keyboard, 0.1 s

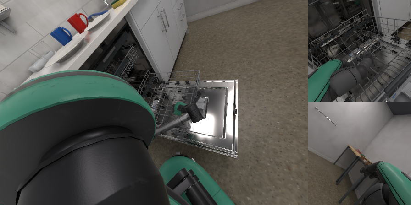R 539 88 -33, 41 81 42, 54 -59 60, 96, tips 15 -12 123, 21 106 124, 4 106 125, -13 107 122, -28 104 102. L -48 588 328, 14 96 24, 78 4 -63, 9, tips 73 -81 75, 21 -105 125, 4 -106 126, -12 -107 122, -29 -104 102. Base. Head 59 40. Camera 1005, -34 75 56, 91 41 0

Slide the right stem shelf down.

L> d7 f10 s7
